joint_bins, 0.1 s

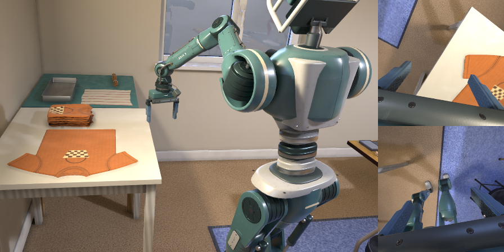R joints 77 45 -78 131 -95 98 -95, 324 -138 1052, 0 0 -100, 0 -100 0, 110. L joints 114 -23 147 84 -124 -50 -37, 522 245 974, 0 0 -100, 0 100 0, 110. Torso joints 490. Base. Camera -719 855 1526, 79 -48 -39, -49 -87 8

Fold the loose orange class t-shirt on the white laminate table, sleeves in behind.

128 128 128 128 128 128 128 255 128 128 128 128 128 128 128 255 128 140 116 136
